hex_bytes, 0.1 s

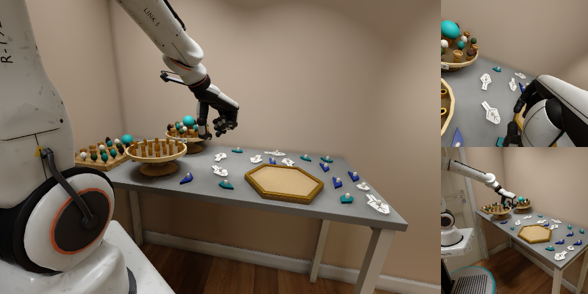R -15 199 682, 3 100 2, 68 -3 74, 10, tips 25 44 155, 25 89 157, 9 62 105, -14 57 94, -30 56 85. Base. Camera 361, 1 32 95, 100 -3 0

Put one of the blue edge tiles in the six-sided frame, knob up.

8BB752884800800800ED1800800800800800800800800800800800800800800800800800800
